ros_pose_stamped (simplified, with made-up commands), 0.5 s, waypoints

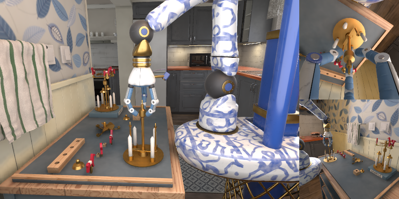R 351 87 1003, 1 1 -100, 10 99 1, 31, tips 0 -24 146, 20 12 146, -21 12 146. Camera 321 668 1191, 1 -97 -25, -100 -1 -1
pose: {position: {x: 0.3508, y: 0.0872, z: 1.0029}, orientation: {x: 0.052, y: 0.999, z: 0.003, w: 0.005}}
gripper: {position: 0.0313}
thumb: {thumb_x: 0.0000, thumb_y: -0.0236, thumb_z: 0.1462}
index: {index_x: 0.0203, index_y: 0.0117, index_z: 0.1464}
middle: {middle_x: -0.0207, middle_y: 0.0119, middle_z: 0.1460}

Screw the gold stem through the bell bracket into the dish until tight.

pose: {position: {x: 0.3506, y: 0.0872, z: 1.0034}, orientation: {x: -0.487, y: 0.873, z: -0.001, w: 0.004}}
gripper: {position: 0.0310}
thumb: {thumb_x: 0.0000, thumb_y: -0.0237, thumb_z: 0.1462}
index: {index_x: 0.0197, index_y: 0.0114, index_z: 0.1463}
middle: {middle_x: -0.0208, middle_y: 0.0119, middle_z: 0.1459}
